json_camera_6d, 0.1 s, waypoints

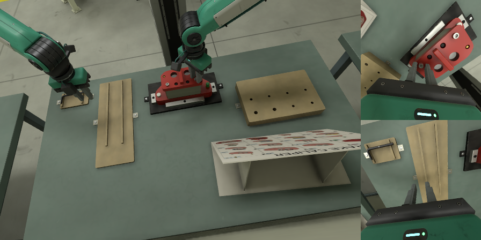R -344 -85 751, 11 45 88, 99 -17 -4, 24. L 57 -158 759, 12 46 88, -68 -61 41, 22. Base. Camera 1541, -11 -45 -89
{"right": {"position": [-0.344, -0.085, 0.751], "rotation": [-0.129, -0.876, 0.465, 0.985, -0.167, -0.040], "gripper": 0.024}, "left": {"position": [0.057, -0.158, 0.759], "rotation": [-0.727, 0.645, -0.237, -0.677, -0.614, 0.407], "gripper": 0.022}, "base": [0.000, 0.000, 0.000]}

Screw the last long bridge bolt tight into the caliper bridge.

{"right": {"position": [-0.344, -0.086, 0.751], "rotation": [-0.140, -0.877, 0.460, 0.983, -0.177, -0.037], "gripper": 0.024}, "left": {"position": [0.057, -0.159, 0.759], "rotation": [0.080, 0.878, -0.472, -0.990, 0.125, 0.065], "gripper": 0.022}, "base": [0.000, -0.001, 0.000]}
